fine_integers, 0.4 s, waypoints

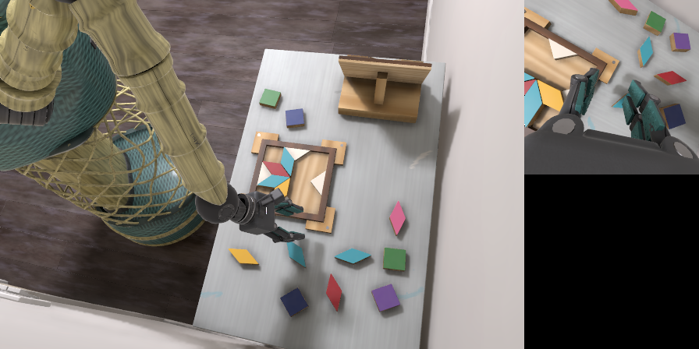R 574 -617 79, 54 -12 -83, -23 -97 -1, 53. Camera 600 -919 1077, -6 41 -91, 96 -24 -17
57360,-61692,7946,29261,-3466,8934,5256

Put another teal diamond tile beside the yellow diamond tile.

57116,-65976,7406,26646,-9441,8232,5256
